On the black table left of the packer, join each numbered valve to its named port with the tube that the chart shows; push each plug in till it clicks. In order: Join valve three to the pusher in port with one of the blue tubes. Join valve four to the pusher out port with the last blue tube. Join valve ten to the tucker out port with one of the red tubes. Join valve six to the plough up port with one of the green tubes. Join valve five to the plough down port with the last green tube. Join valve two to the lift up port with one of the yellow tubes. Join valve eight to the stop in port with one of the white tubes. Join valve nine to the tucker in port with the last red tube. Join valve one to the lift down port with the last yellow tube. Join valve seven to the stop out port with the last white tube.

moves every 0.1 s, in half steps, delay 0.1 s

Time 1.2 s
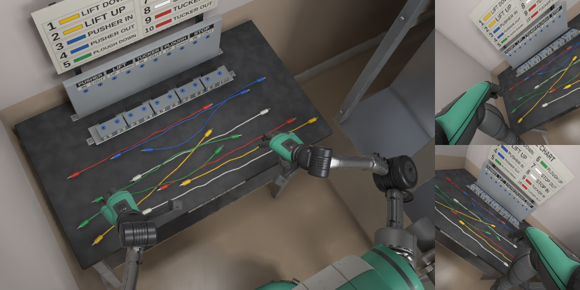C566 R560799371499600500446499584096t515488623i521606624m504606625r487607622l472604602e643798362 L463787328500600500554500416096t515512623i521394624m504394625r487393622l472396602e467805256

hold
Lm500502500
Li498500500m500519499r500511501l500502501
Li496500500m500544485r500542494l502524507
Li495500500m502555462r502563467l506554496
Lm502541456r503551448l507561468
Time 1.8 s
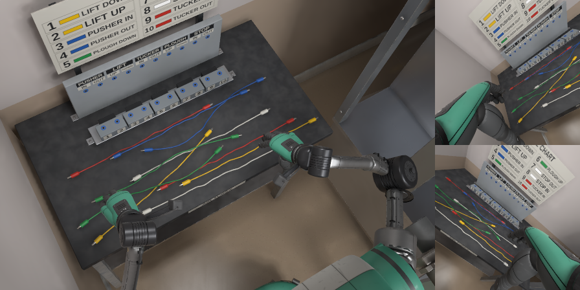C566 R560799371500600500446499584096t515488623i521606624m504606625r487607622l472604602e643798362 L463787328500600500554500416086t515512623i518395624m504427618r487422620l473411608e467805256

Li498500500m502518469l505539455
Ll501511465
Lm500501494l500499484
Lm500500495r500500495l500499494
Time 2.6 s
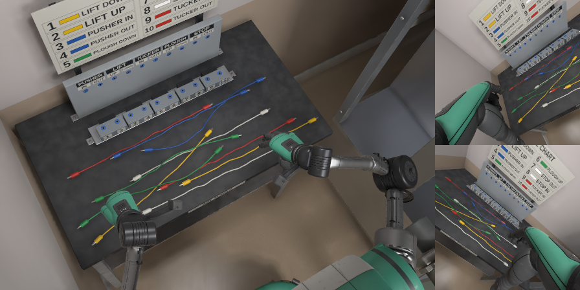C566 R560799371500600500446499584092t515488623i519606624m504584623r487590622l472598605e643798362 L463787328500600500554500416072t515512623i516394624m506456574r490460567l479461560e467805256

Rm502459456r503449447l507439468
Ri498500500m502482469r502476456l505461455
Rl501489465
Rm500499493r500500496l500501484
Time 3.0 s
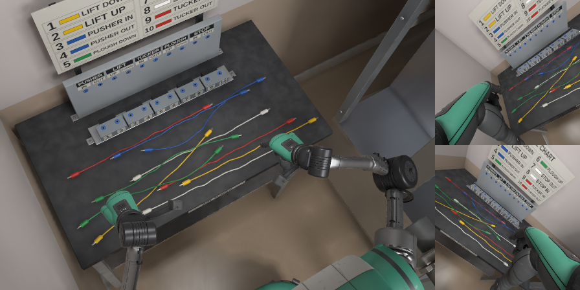C566 R560799371500600500446499584071t515488623i516604624m506544580r490539572l479538570e643798362 L463787328500600500554500416072t515512623i516394624m506456574r490460566l479461560e467805256

Rr500500498l500501494
R501494498r500501496l501500497 L501494498
R501480498e507474495 L501480498e502480497
R501464498502500501500r500500498e513452489 L502464497502500501500e506464494
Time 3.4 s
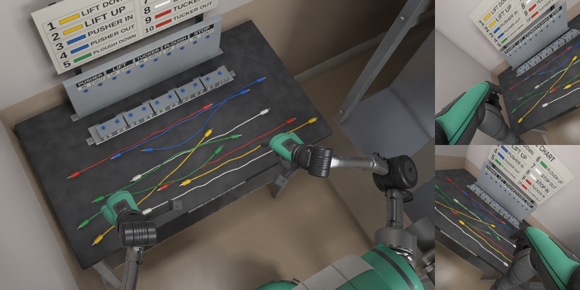C566 R560798371500600500446499584072t515488623i516605624m506543575r490540567l479539560e643798362 L463787328500600499554500416072t515512623i516394624m506456574r490460566l479461560e467805257

R502452497r500500499e514440487 L503450495e511454497
R505446496e509440489 L504446498e512452502
R503448499e506444490 L502450501e511452504
R499458502e505450491 L499458502e509458500
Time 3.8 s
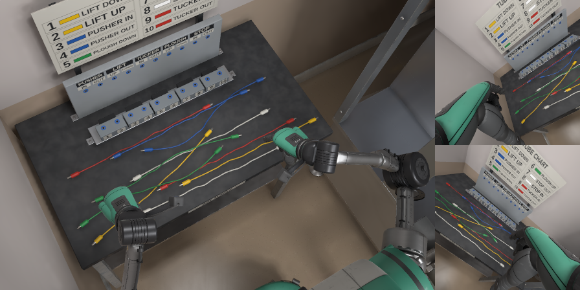C566 R560786370499600501446498584072t515488623i516605624m506543575r490540566l479539560e645786360 L463775328500600501554501416072t515512623i515394624m506456574r490460566l479461560e469796256

R498464503e505456491 L499464502e509462500
R499464502e505456491 L499464502e510462499
R500458500e505450491 L500456500e510458499
R501458498e505450491 L501458498e508458498
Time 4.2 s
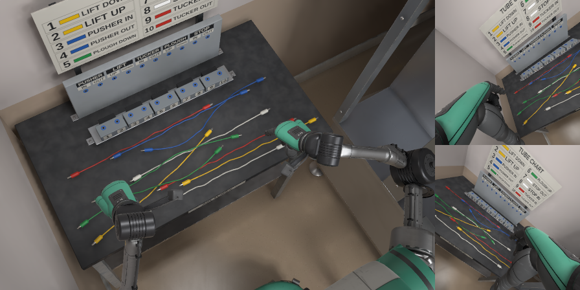C566 R560777371499600501446499584072t515488623i516605624m506543575r490540566l479539560e646773357 L463765328500600500554500416072t515512623i515394624m506456574r490460566l479461560e472784257

R500460500500500500500e504452493 L500462500e507460500
R499466502e504456493 L499466502e508464502
R499474502e507462492 L498474503498500499500e509472500
R499488502e507474495 Le507484500
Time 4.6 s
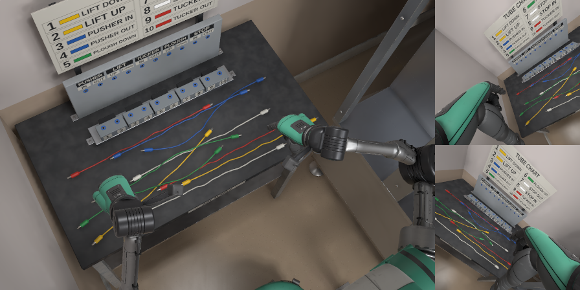C566 R560770371499600501446499584072t515488623i516605624m506543575r490540566l479539560e647765356 L463758328500600500554500416072t515512623i515394624m506456574r490460566l479461560e473778256

L500498500
hold
hold
hold
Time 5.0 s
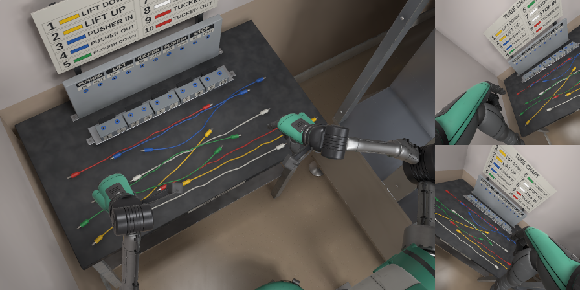C566 R560769371499600501446499584072t515488623i516605624m506543575r490540566l479539560e648762356 L463758328500600499554499416072t515512623i515394624m506456574r490460566l479461560e474776256

hold
L500502500
L498512503499500502500
L496532511497498505500e507522504
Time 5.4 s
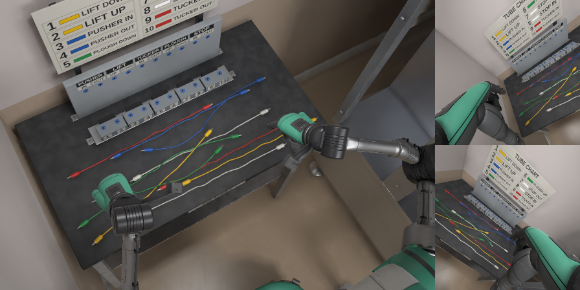C566 R560769371499600501446499584072t515488623i516605624m506543575r490540566l479539560e648762356 L463759328500600499554499416072t515512623i515394624m506456574r490460566l479461560e474776256

L496554519495496509500e514538508
L495574525493496512500e518550505
L495592525492498514500e522562501
L499608522490498517500e529574498
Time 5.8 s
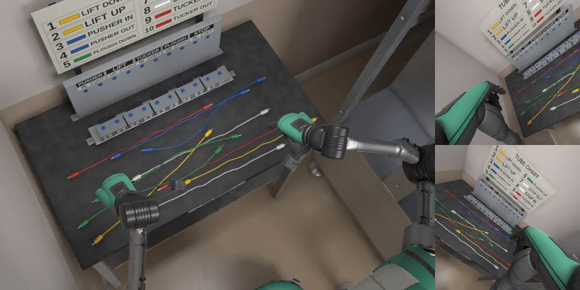C566 R560769371499600501446499584072t515488623i516605624m506543575r490540566l479539560e648762356 L461775333492599494556500417072t515512623i515394624m506456574r490460566l479461560e478787257

L503620518489498519500e534580492
L509628512488500521500e542586487
L515632502487500523500e551590479
L521634491486502524500e558590471
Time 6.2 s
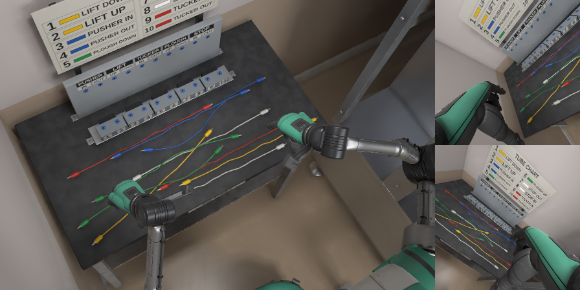C566 R560769371499600501446499584072t515488623i516605624m506543575r490540566l479539560e648762356 L461799336479597486557501418072t515512623i515394624m506456574r490460566l479461560e484801256

L527628481486504524500e563586462
L532620472486504524500e569580456
L536606465486504524500e572572451
L537592459486504524500e573562449
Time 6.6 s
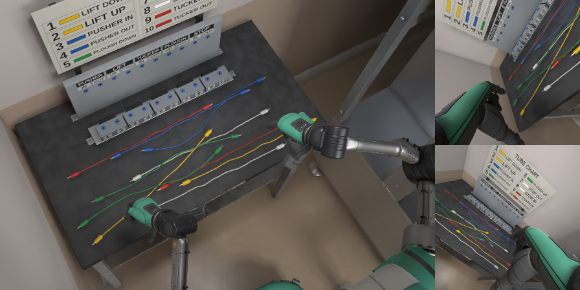C566 R560769371499600501446499584072t515488623i516605624m506543575r490540566l479539560e648762356 L467826331462590477555502416072t515512623i515394624m506456574r490460566l479461560e497819248

L537580455485504522500e571552448
L536566454487502518500e565540450
L532552456488502516500e559530453
L526540462489502515500e551522460
